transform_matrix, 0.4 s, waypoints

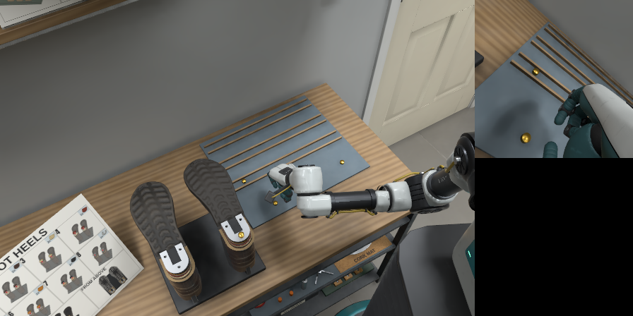R 377 -416 834, 0 0 -100, 47 -88 0, 13, tips 17 27 107, 17 67 108, 6 44 74, -10 41 66, -22 39 59. Base. Camera 441 268 1956, 4 -59 -81, -100 3 -7
matrix: 0.883 0.469 0.000 0.377 0.469 -0.883 0.001 -0.416 0.001 -0.001 -1.000 0.834; gripper: 0.013; thumb: 0.017 0.027 0.107; index: 0.017 0.067 0.108; middle: 0.006 0.044 0.074; ring: -0.010 0.041 0.066; little: -0.022 0.039 0.059
base: 0.000 0.000 0.000

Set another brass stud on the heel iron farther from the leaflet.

matrix: 0.886 0.463 0.003 0.383 0.463 -0.886 0.002 -0.406 0.003 0.000 -1.000 0.818; little: -0.021 0.039 0.059
